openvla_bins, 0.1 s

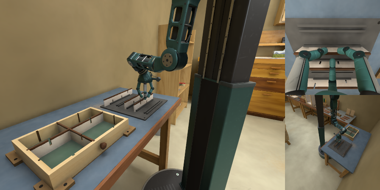R 16 7 840, 1 95 32, -87 17 -46, 31, tips 0 -24 152, 21 12 152, -21 12 153. Base. Camera 1174, -1 -94 -33

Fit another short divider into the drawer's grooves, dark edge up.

128 131 129 128 128 128 55 128 128 128 128 128 128 128 128 128 128 128 128
